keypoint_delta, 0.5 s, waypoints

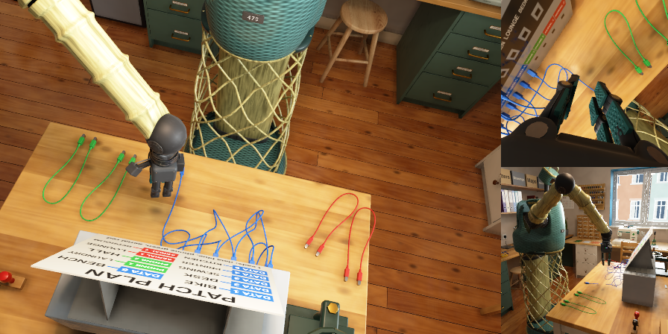R -126 930 461, -13 99 -3, -20 0 98, 30. Base. Camera 1146, 10 86 49, 99 -12 0

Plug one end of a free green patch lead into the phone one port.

R441510548461501515535499533
